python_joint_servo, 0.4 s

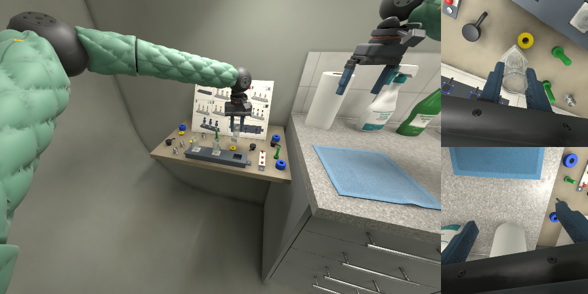R joints 133 74 -104 111 -69 111 -140, 598 -487 302, 0 0 -100, 0 100 0, 110. L joints 116 13 -110 94 114 -76 69, 740 -132 102, 0 0 -100, 7 100 0, 29. Torso joints 472. Camera 149 -12 428, 81 -6 -58, -8 -100 0
right.servo_j([2.320, 1.286, -1.807, 1.939, -1.198, 1.939, -2.444])
right.gripper.move(0.110)
left.servo_j([2.019, 0.229, -1.916, 1.639, 1.994, -1.321, 1.211])
left.gripper.move(0.029)
torso.move(0.472)

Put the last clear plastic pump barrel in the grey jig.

right.servo_j([2.320, 1.285, -1.807, 1.936, -1.198, 1.939, -2.445])
left.servo_j([2.101, 0.255, -1.939, 1.811, 2.030, -1.262, 1.562])
left.gripper.move(0.025)
